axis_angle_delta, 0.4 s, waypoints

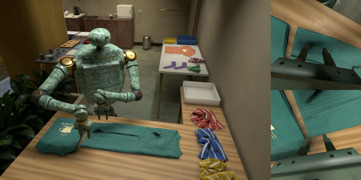R 441 -200 890, 1 0 -100, 51 86 1, 47. L 298 -52 894, -1 0 -100, 31 95 -1, 46. Base. Camera 1420 -168 1801, -81 27 -51, 32 95 0

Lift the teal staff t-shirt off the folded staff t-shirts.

right position: -0.4 -0.8 -2.1; rotation: 0.06 0.00 1.00 3.5
left position: -4.2 -5.5 -2.9; rotation: 0.02 -0.08 -1.00 9.7; gripper: 4.7
base: 0.0 0.0 0.0
